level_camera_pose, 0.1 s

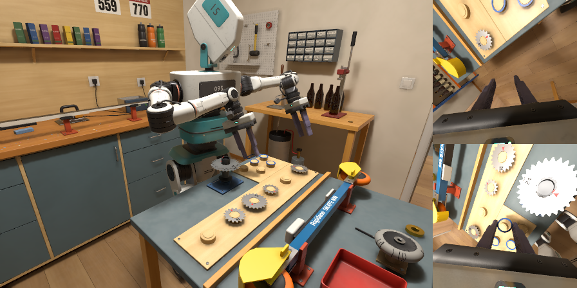R 145 383 873, 37 92 -14, -84 40 38, 43. L 432 349 1047, 33 90 -30, -27 39 88, 52. Base. Camera 481, 0 36 93, 100 0 0
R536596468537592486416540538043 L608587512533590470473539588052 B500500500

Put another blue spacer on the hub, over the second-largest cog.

R524588462539590479418544537033 L608587512533589470473539588052
